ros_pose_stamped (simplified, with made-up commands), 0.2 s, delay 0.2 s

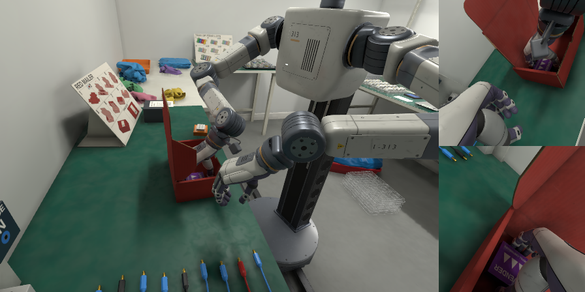R 538 48 17, 1 0 -100, 98 -21 0, 69, tips 15 6 124, 21 88 126, 4 92 125, -13 91 122, -27 90 109. L 528 246 121, 0 0 -100, -68 74 0, 20, tips 15 -30 124, 21 -65 126, 4 -64 125, -12 -65 121, -28 -67 109. Base. Camera 773 556 496, -45 -73 -52, -87 49 6
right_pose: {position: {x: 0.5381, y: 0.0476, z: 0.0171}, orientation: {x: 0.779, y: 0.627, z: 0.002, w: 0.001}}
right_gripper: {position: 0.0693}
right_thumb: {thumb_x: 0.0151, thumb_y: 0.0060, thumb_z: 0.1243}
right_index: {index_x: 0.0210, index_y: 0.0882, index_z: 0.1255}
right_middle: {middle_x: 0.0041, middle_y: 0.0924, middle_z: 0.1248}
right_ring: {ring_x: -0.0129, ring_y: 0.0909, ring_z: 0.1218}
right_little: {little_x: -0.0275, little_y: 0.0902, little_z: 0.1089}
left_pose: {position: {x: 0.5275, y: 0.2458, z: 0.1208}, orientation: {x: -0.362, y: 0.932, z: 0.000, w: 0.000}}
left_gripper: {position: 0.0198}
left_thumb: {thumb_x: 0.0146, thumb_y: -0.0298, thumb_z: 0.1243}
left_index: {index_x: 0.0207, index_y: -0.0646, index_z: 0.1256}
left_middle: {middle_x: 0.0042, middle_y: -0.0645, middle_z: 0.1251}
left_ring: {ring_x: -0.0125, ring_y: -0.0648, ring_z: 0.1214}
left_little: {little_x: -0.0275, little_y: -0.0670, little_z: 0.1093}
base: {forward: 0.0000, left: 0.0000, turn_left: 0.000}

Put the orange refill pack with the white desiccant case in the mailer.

right_pose: {position: {x: 0.5249, y: 0.0416, z: 0.0889}, orientation: {x: 0.785, y: 0.620, z: 0.002, w: 0.000}}
right_gripper: {position: 0.0785}
right_thumb: {thumb_x: 0.0151, thumb_y: -0.0003, thumb_z: 0.1243}
right_index: {index_x: 0.0210, index_y: 0.0930, index_z: 0.1255}
right_middle: {middle_x: 0.0041, middle_y: 0.0943, middle_z: 0.1252}
right_ring: {ring_x: -0.0129, ring_y: 0.0939, ring_z: 0.1218}
right_little: {little_x: -0.0275, little_y: 0.0948, little_z: 0.1067}
left_pose: {position: {x: 0.5277, y: 0.2458, z: 0.1207}, orientation: {x: -0.362, y: 0.932, z: 0.000, w: 0.000}}
left_gripper: {position: 0.0199}
left_index: {index_x: 0.0207, index_y: -0.0637, index_z: 0.1249}
left_middle: {middle_x: 0.0042, middle_y: -0.0648, middle_z: 0.1258}
left_little: {little_x: -0.0275, little_y: -0.0668, little_z: 0.1092}
base: {forward: 0.0001, left: 0.0001, turn_left: 0.000}
